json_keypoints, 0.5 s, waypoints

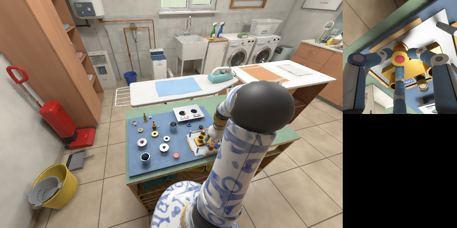R 360 -197 69, -1 0 -100, 88 47 -1, 28, tips 0 -23 146, 19 12 146, -19 10 146. Base. Camera 21 130 687, 71 -18 -68, -25 -97 0
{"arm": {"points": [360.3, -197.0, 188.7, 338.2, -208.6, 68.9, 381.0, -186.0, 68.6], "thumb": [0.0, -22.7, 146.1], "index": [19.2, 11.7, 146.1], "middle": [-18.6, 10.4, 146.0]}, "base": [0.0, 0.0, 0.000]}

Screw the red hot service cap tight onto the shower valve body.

{"arm": {"points": [360.2, -196.6, 188.3, 346.9, -185.5, 68.4, 372.3, -207.1, 68.2], "thumb": [0.0, -13.1, 142.3], "index": [7.2, 4.3, 140.9], "middle": [-6.3, 3.4, 139.8]}, "base": [0.1, 0.0, 0.000]}
